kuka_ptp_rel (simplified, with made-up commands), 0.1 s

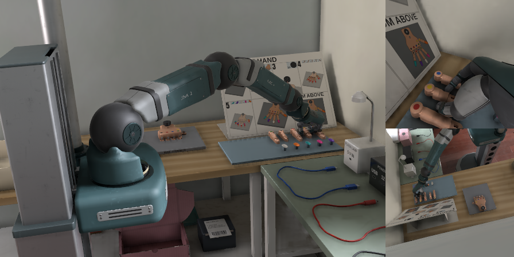R joints -35 73 48 11 47, 714 501 24, 1 54 -84, 100 -1 0, 12, tips 15 27 124, 16 66 125, 6 43 74. Torso joints 568. Base. Camera 76 -953 591, 15 93 -32, 98 -17 -6

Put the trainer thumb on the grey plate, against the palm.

GRIP(6.7)
